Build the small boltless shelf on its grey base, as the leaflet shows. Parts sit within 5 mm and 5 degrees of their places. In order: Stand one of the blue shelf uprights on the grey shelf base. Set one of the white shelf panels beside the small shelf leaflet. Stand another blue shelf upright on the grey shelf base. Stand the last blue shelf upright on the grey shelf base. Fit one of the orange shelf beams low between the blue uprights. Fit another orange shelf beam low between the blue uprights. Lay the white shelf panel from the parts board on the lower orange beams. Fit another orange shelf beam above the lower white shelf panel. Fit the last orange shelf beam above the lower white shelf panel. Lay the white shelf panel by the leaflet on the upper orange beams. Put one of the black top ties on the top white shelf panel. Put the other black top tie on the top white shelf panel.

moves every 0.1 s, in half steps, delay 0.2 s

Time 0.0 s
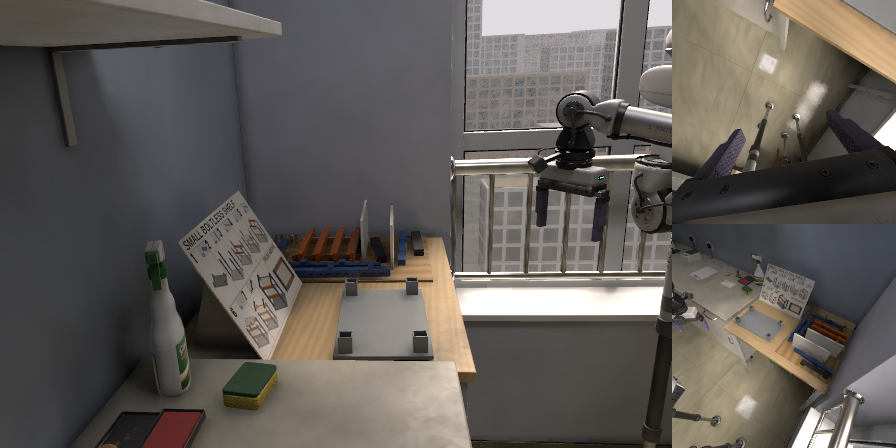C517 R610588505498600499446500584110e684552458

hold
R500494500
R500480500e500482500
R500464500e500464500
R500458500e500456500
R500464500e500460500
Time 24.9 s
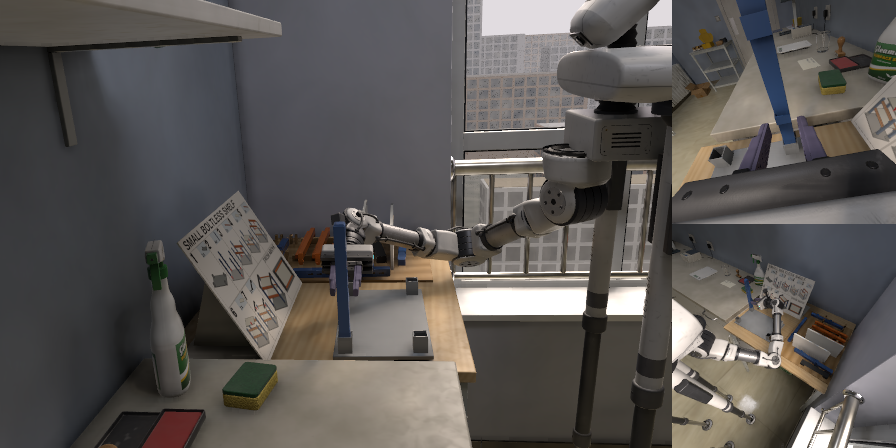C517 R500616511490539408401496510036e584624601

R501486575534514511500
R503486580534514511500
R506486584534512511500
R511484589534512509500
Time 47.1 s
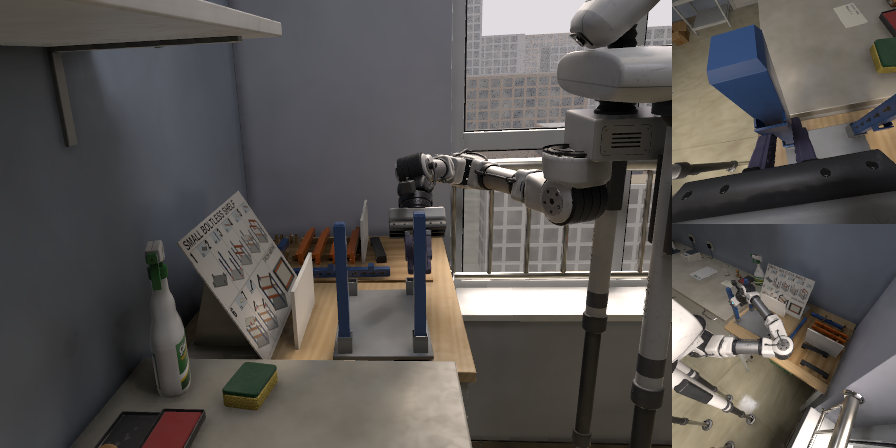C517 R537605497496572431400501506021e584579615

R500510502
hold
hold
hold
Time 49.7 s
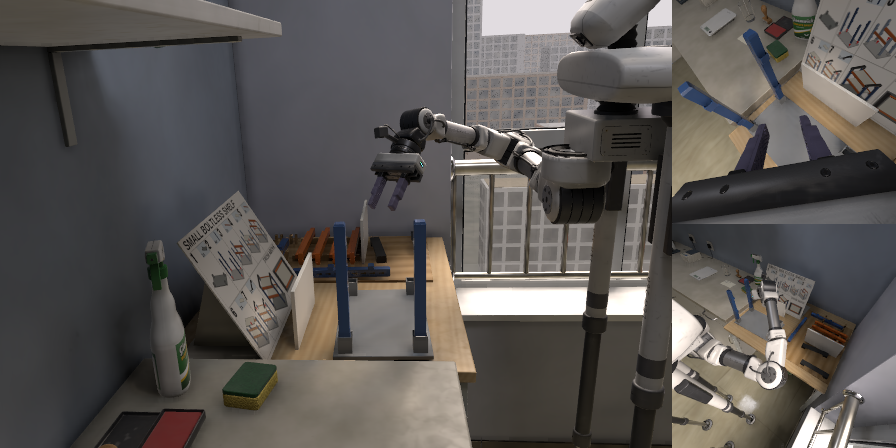C517 R519582545456572446427507568042e619566623

R450528590502536498500
R454538589502538500500
R460548589504538501500
R466556590506538501500
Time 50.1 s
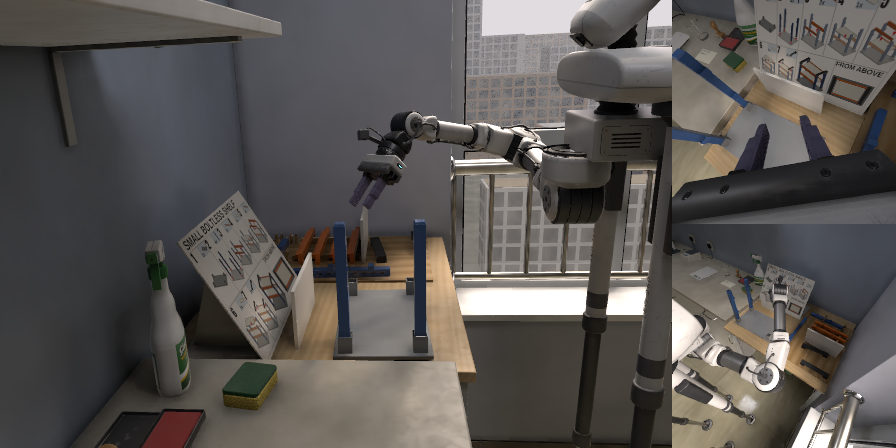C517 R508588565444572460449507585042e623564623

R470562587507538503500
R476568584505538503500
R479572580505538503500
R483576577504538501500
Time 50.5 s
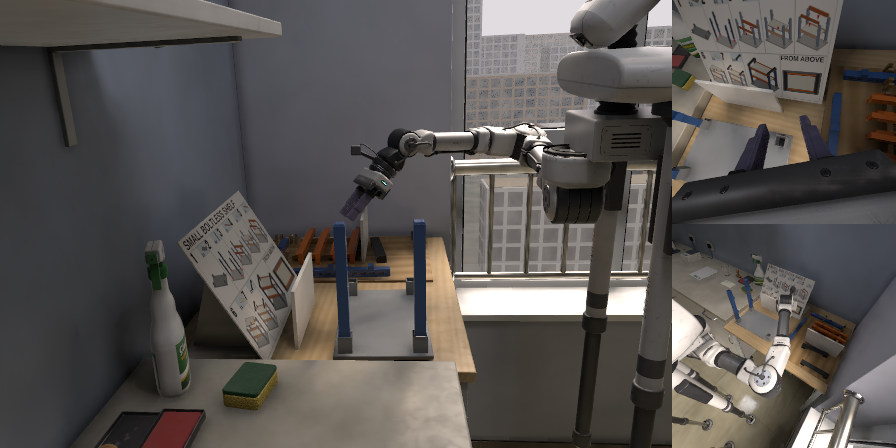C517 R501602584434572480475503597042e627563622

R488580570504536501500
R491582564504534501500
R492578546502526502500
R497572523500514500500
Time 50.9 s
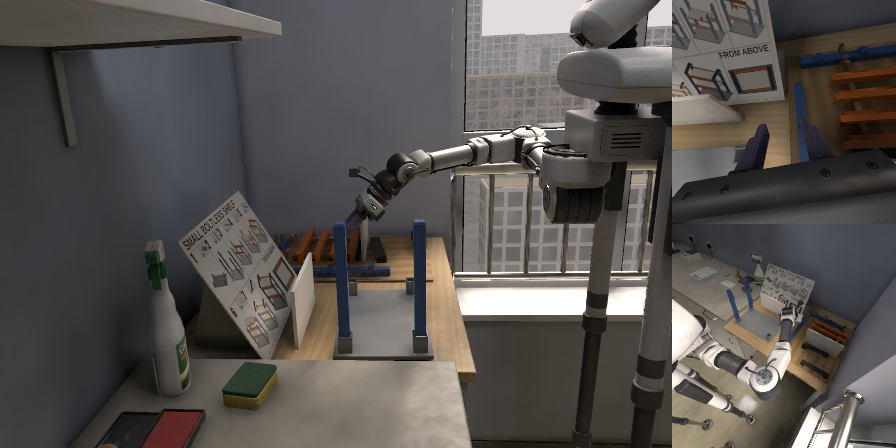C517 R498619600430572501501500600042e627566623

R499560506
R500546500
R500530500
R502514500
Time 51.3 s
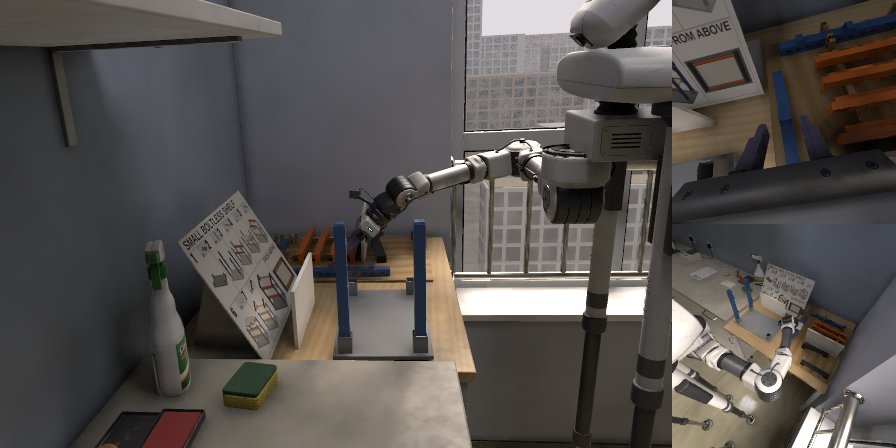C517 R498632602430572505507500600042e625575624

hold
R500500500
hold
R490510499
R476524499
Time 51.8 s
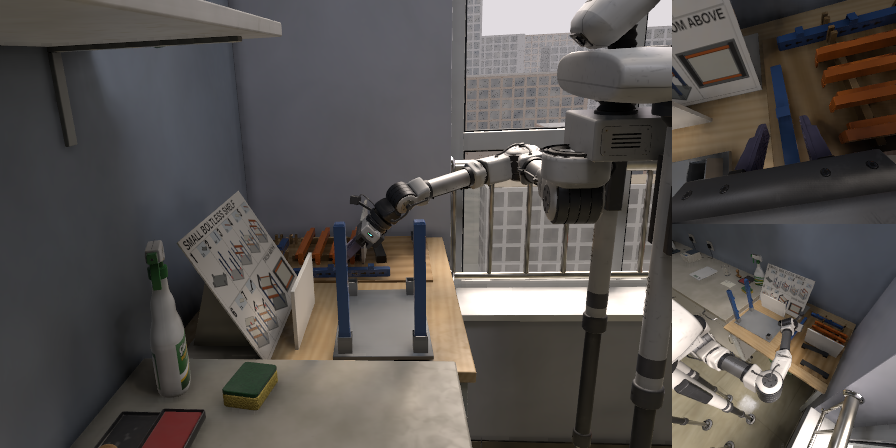C517 R498634602430572505507500600042e625577624

R464536501
R462540501
R468532501
R476524501e473508498
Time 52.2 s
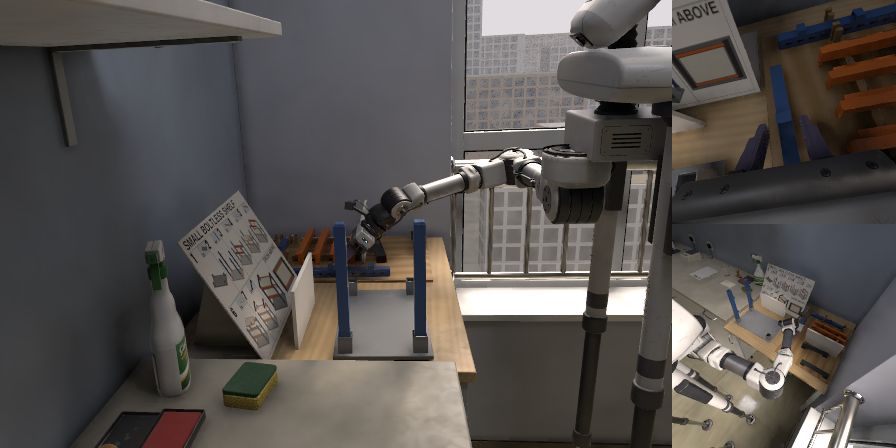C517 R491640603431572505507500600042e618582624

R486514502e484502498
hold
hold
hold
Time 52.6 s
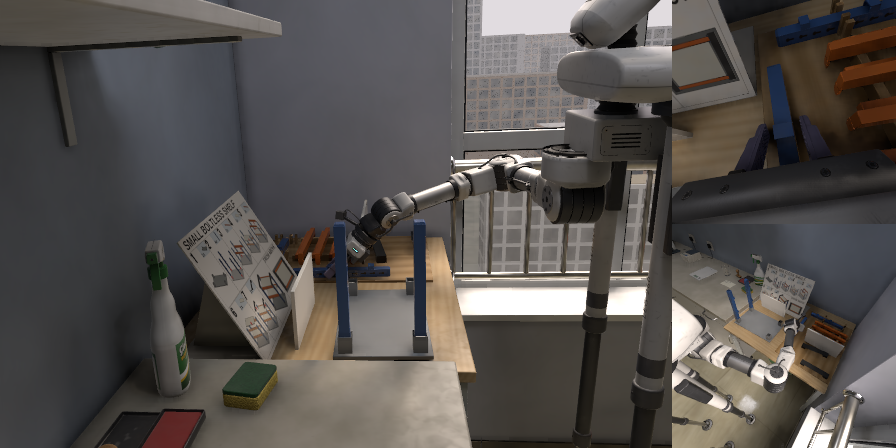C517 R488644603431572505507500600042e615583624

R500500500502500500469
hold
R500500500500500500500
hold
hold
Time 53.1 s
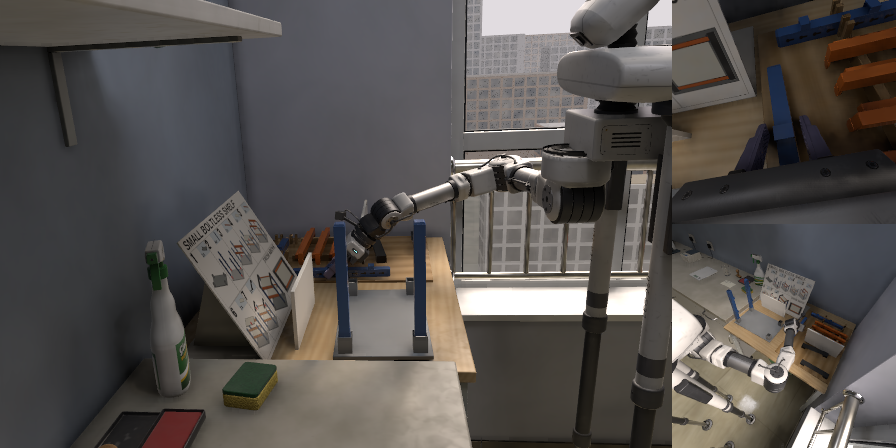C517 R488644603431572506507499600031e615583624

hold
R500496500
R500490500
R500478500
R500464500
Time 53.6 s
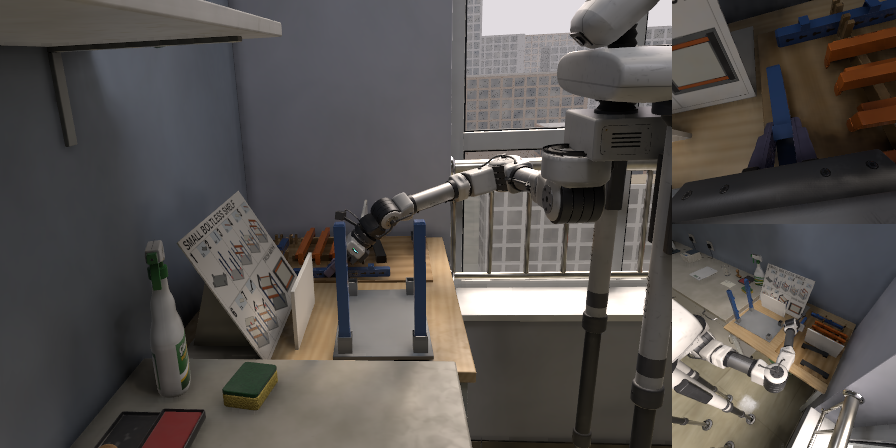C517 R488643603431572506507499600022e615583624

R500456500
R500456500
R500466500
R502484500
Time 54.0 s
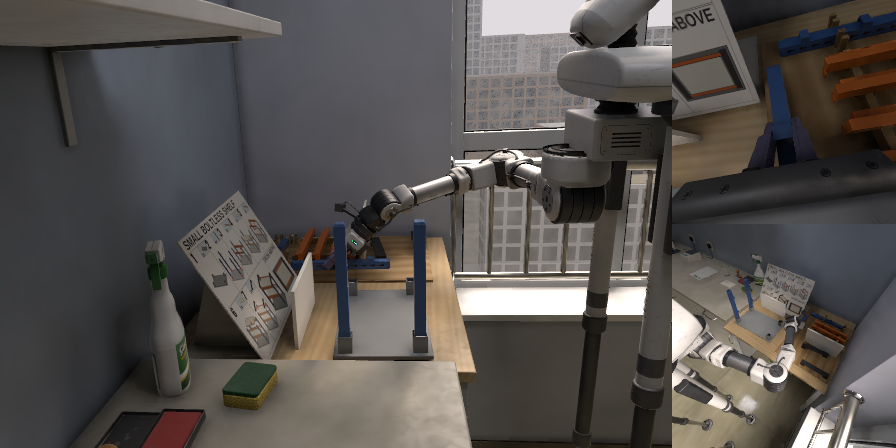C517 R488635603431572506507499600022e615577624

hold
hold
hold
R500476498
